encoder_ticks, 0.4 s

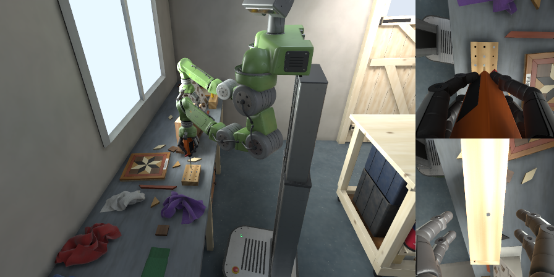R joints 20 8 77 30 64 -153 44, 540 -365 1111, 0 0 -100, 100 1 0, 101, tips 18 -59 147, 18 59 147, -18 59 146, -18 -58 147. L joints -33 -20 82 43 49 -134 -88, 429 -25 1006, 1 2 -100, 99 15 1, 16, tips 20 15 144, 18 -17 145, -18 -19 145, -18 18 145. Torso joints 828. Base. Camera 20 1003 1729, 24 -82 -51, -97 -26 -5
2276,2140,2924,2386,2781,307,2543,101,18,-59,147,18,59,147,-18,59,146,-18,-58,147,1669,1823,2983,2540,2601,518,1043,16,20,15,144,18,-17,145,-18,-19,145,-18,18,145,828,0,0,2048

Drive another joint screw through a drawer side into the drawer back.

2275,2138,2925,2387,2781,308,2544,101,18,-59,147,18,58,147,-18,58,147,-18,-59,147,1671,1822,2960,2552,2584,543,1024,1,19,-16,125,18,28,112,-18,28,111,-18,-28,111,828,0,0,2048
